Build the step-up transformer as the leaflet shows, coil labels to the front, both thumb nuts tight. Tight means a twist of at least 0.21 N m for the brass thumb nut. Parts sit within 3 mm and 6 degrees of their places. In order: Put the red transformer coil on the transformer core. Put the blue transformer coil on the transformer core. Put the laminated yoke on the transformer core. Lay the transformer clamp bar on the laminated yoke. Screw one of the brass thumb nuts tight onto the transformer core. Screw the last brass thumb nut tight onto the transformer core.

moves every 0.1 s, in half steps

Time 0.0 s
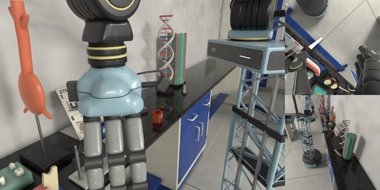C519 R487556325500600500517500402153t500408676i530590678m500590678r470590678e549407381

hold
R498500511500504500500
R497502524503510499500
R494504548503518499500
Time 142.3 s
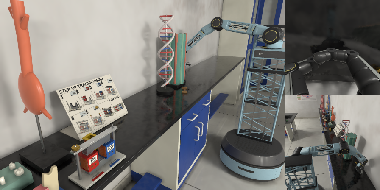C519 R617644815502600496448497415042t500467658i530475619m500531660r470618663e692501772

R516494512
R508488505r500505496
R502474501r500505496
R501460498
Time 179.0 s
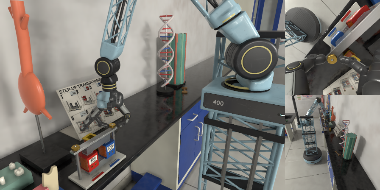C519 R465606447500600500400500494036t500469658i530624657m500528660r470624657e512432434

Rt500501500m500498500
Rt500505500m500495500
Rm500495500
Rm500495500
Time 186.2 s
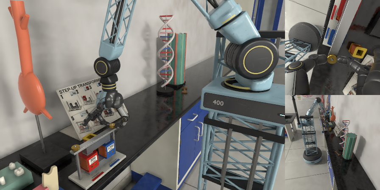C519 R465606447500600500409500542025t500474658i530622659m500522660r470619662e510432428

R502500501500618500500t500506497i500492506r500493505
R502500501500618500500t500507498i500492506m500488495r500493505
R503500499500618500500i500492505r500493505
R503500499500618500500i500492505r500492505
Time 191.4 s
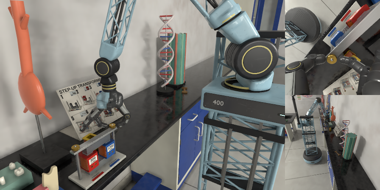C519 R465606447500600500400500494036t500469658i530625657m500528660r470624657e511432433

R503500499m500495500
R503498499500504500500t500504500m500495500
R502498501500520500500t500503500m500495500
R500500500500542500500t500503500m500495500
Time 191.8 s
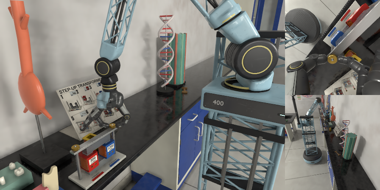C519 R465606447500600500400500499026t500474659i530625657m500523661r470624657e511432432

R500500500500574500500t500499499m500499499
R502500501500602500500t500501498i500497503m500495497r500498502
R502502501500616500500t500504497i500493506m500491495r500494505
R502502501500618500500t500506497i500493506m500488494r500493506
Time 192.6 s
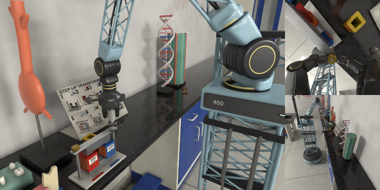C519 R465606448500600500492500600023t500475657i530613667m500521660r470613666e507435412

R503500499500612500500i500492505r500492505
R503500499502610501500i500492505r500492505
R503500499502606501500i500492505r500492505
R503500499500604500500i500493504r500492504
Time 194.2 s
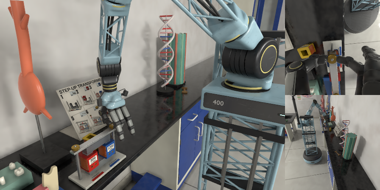C519 R465606447500600500572500431023t500475657i530598675m500520660r470595677e501453377

Rt500503499m500495498
R502500501500498500500t500499500i500501500m500499500
R500500500500494500500i500501500m500501500
R501500498500484500500t500499500
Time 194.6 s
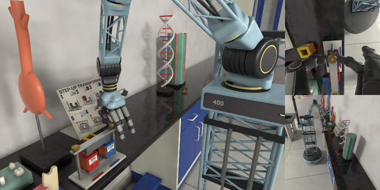C519 R465606447500600500574500433026t500473658i530598675m500522660r470595677e502452378

R500500500500462500500t500499500m500501500
R502500501500438500500t500498500m500501500
R502500501500420500500t500495501i500503498m500506500r500504498
R502500501500410500500i500514492m500507500r500516491
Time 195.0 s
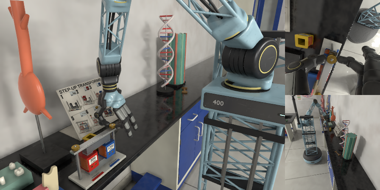C519 R465607447500600500596500473032t500470658i530599675m500525660r470597676e502449383

R500498500500404500500t500496501i500516490m500505500r500517490
R499498502500404500500t500499500i500515490m500502500r500516490
R500498500500404500500t500501499i500511492r500515489
R500500500500402500500i500511491r500512491
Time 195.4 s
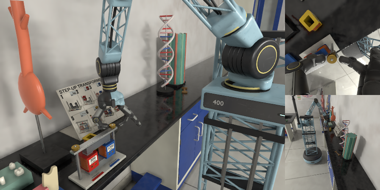C519 R465607448500600500592500540037t500469658i530618662m500529660r470618662e504443392

R500500500500400500500t500501500r500508493
R500500500500398500500i500504496r500504496
R500498500499394502500i500505496
R500498500499392502500r500503497
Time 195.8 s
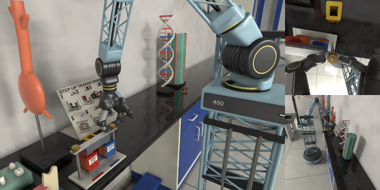C519 R465607448500600500540500592036t500469658i530623659m500529660r470620661e506438403

R499498502500388500500r500503497
R498500499500386500500i500501499r500503497
R498500499500384500500
R500500500500382500500r500506494
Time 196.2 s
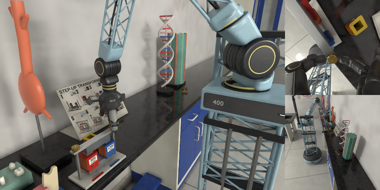C519 R465607448500600500460500592036t500469658i530625657m500529660r470618663e508435415

R500500500500380500500
R499498497500380500500
R500498500500380500500
R500500500500398500500
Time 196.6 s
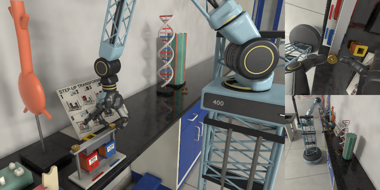C519 R465607447500600500405500530036t500469658i530625657m500529660r470619662e510432427

R500500500500442500500r500503497
hold
Rr500506495
hold
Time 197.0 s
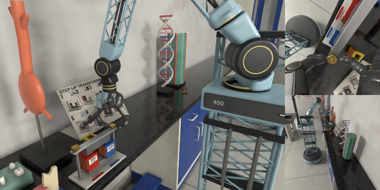C519 R465606447500600500401500514036t500469658i530625657m500529660r470620661e511432430

Rt500503500m500497500
Rt500505500m500495500
Rm500495500
Rt500504500m500495500
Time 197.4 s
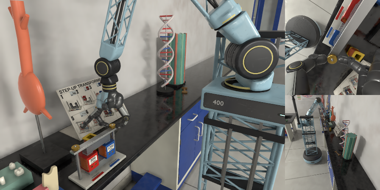C519 R465607447500600500401500515028t500473658i530625657m500524660r470624657e511432430

R502500501500508500500t500498500m500495500
R500500500498526499500t500499499m500499499
R500500500498552499500t500501499i500497503m500496498r500498501
R502500501500580500500t500504498i500493506m500494496r500494505
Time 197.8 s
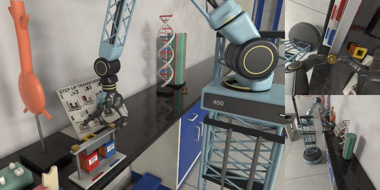C519 R465607447500600500408500539027t500472658i530624658m500523660r470623659e510432428

R503500499500602500500i500493506m500493496r500493506
R503500499500610500500t500505498i500492506m500492497r500492506
R503500499500612500500i500492506r500492506
R504500500500612500500t500503499i500492506r500492506
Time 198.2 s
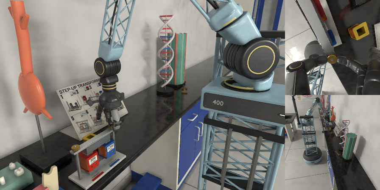C519 R465607448500600500462500593024t500475657i530614666m500521659r470613666e508434418

R504500500500612500500i500492505r500492505
R503500499500610500500i500492505r500492505
R503500499500610500500i500492505r500492505
R504500498500608500500i500492505r500492505
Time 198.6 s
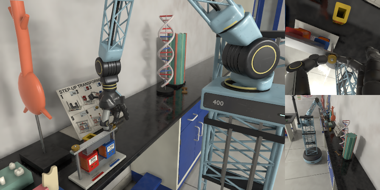C519 R465606448500600499539501592023t500475657i530604672m500521659r470604672e506437407

R504500498501606498500
R504500498501604498500
R504500498500602500500
R503502499500600500500
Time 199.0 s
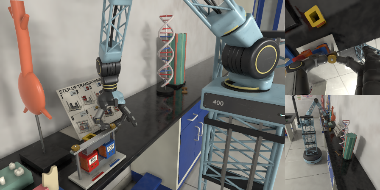C519 R465606448500600499591501542023t500474657i530600675m500521659r470599675e504442395

R501502498500598500500t500505499m500492498r500500499
R501500498501596498500
R501500498501596498500r500499500
R501502498500596500500r500496501
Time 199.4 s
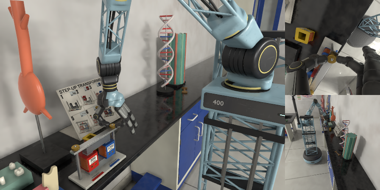C519 R465606448500600500597500474023t500474658i530600675m500520660r470598675e502448385

R501502498500594500500
R501502498500586500500
R500502500501556498500
hold
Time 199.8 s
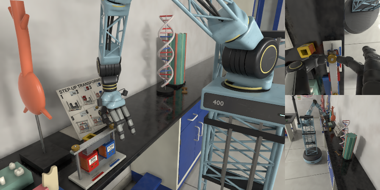C519 R465606447500600500572500431023t500474658i530600675m500521660r470594676e502452377

R502502501500504500500
hold
hold
Rt500504498m500494497
R500502500500498500500t500501499m500498499
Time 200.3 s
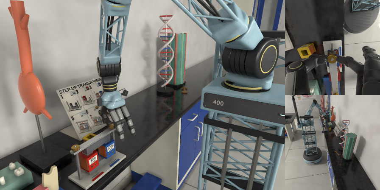C519 R465606447500600500572500431023t500474658i530600675m500521660r470594676e502453377

R501502498500494500500t500499500m500500501
R501502498500484500500m500501500
R502502501500462500500t500499500
R502500501500440500500t500499500m500501500
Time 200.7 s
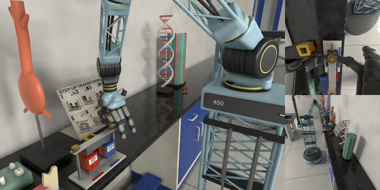C519 R465607447500600500581500441026t500473658i530600675m500522661r470594676e502452379

R502500501500422500500t500497500i500502499m500503500r500502499
R500500500500412500500t500494501i500509494m500507500r500511495
R500500500500406500500t500494501i500514491m500506500r500520489
R499498502500404500500t500496500i500515490
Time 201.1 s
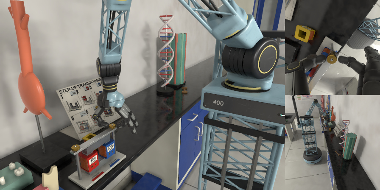C519 R465607447500600500600500497036t500468658i530607670m500527661r470605671e503446387

R499498502500418500500t500500499i500515489r500515490
R500498500500454500500t500503499i500511491r500512491
R501500498500484500500i500508494r500509493
R501500498r500506495
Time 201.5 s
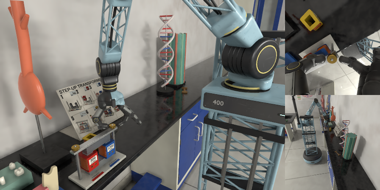C519 R465607448500600500594500535037t500469657i530622659m500529661r470622660e504443393

Ri500502498
Rt500502500i500501499m500496499
Rt500504500m500494499
R500500500
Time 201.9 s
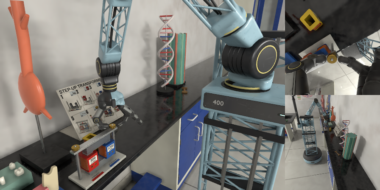C519 R465607448500600500594500535030t500471657i530625657m500525660r470624657e504443393

R500500500500502500500t500504500m500495500
Rm500495500
Rt500498500m500495500
Rt500502498i500498502m500494497r500499501
Rt500508496i500493506m500486492r500493506
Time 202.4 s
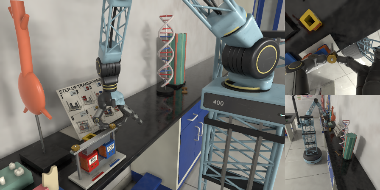C519 R465607448500600500594500534026t500472658i530624657m500521660r470624657e504443392

R500500500500504500500t500514493m500479487
R500500500500512500500i500492506r500492506
R500498500500520500500t500514494i500492506m500478488r500492506
R500498500500526500500i500492506r500492506
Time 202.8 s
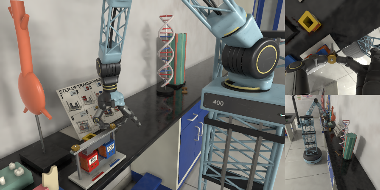C519 R465607448500600500596500527022t500475656i530615664m500519659r470615665e503444391

R500498500500532500500i500492505r500492505
R500498500500534500500i500492505r500492505
R500498500500536500500i500492505r500492505
R500500500500536500500i500492505r500492505
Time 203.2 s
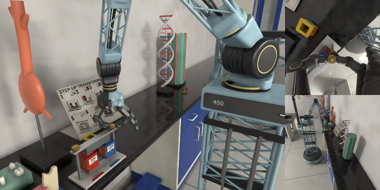C519 R465607448500600500600500505022t500475657i530606671m500520659r470605671e503445388

R500500500500534500500i500492504r500493504
R500500500500528500500
R500500500500520500500
R500500500500512500500i500496502r500498501
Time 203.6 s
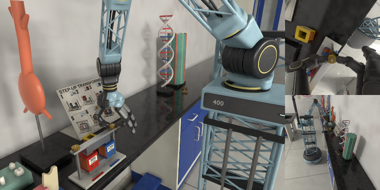C519 R465607448500600500599500486022t500475657i530598675m500520659r470599675e503447386

hold
hold
R500500500500514500500
R500500500500526500500
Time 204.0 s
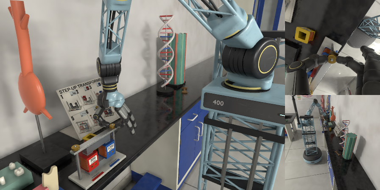C519 R465607448500600500598500482022t500475657i530594677m500520659r470598675e503447385

R500500500500530500500
R500500500500526500500
R500500500500518500500
hold
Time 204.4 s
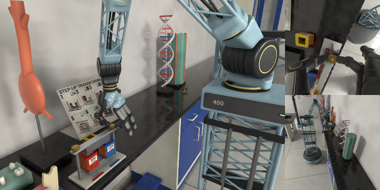C519 R465607447500600500594500467022t500475657i530594677m500520659r470598676e502448383

hold
Rt500510495m500482491
Rt500504499m500493498
Rt500499500m500499500
Rm500500499
Rt500499500m500500499
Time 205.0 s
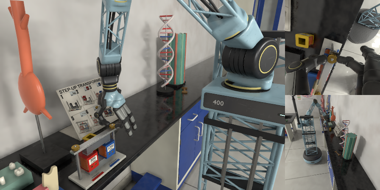C519 R465606448500600500594500466026t500473657i530594677m500522660r470598676e502448383

hold
Rt500497500m500502500
Rt500493501i500510495m500508500r500509495
Rt500489500i500517491m500513500r500516491
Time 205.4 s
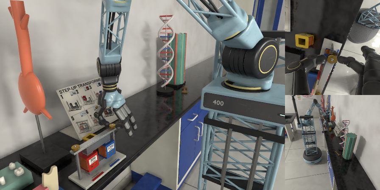C519 R465607448500600500594500465035t500469658i530599674m500527660r470602673e502449383

Rt500491501i500523486m500510500r500520487
Rt500496500i500519487m500505500r500516488
Ri500512491r500510492
Rt500501500i500507494r500509492
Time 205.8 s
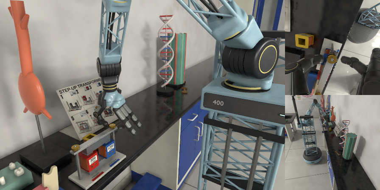C519 R465607448500600500594500465048t500463657i530621660m500534660r470619662e502449383

Ri500504496r500508493
Rr500505496
Ri500504497r500505496
R500496500i500503497r500502498
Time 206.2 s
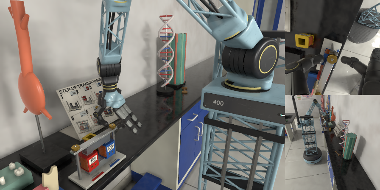C519 R465607448500600500594500465047t500464658i530623659m500534660r470625657e502449383

R500482500i500504496
R503466499i500502498e520486487
R506448499i500501499r500502498
R510432499
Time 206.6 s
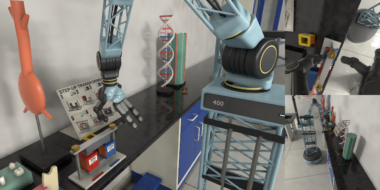C519 R466599447499600500594500465047t500464658i530625657m500534660r470623659e506446381

R523410498r500503497
R539396498
R548394495
R545402495
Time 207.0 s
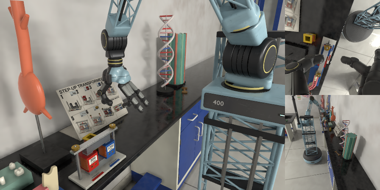C519 R473578447499600500594501465047t500464658i530625657m500534660r470622659e522432379

R535426496
R524450499
R513476498
hold
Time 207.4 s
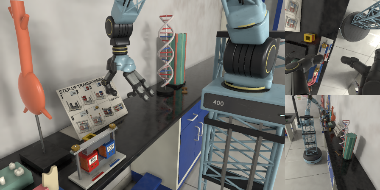C519 R478569446499600500594501465047t500464658i530625657m500534660r470622659e534425378

hold
hold
hold
hold
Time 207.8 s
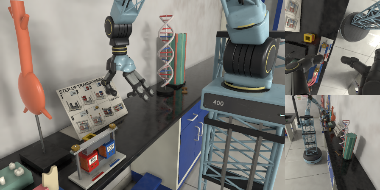C519 R478569446500600500594500465047t500464658i530625657m500534660r470622659e533425378

hold
hold
hold
hold
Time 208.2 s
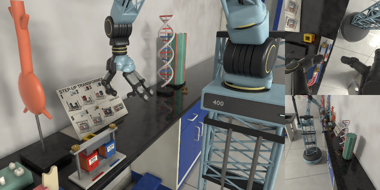C519 R478569446500600500594500465047t500464658i530625657m500534660r470622659e533425378

hold
hold
hold
hold
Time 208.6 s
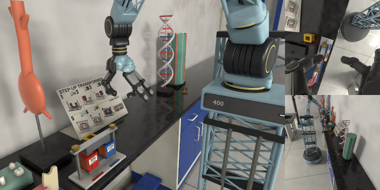C519 R478569446500600500594500465047t500464658i530625657m500534660r470622659e533425378

done
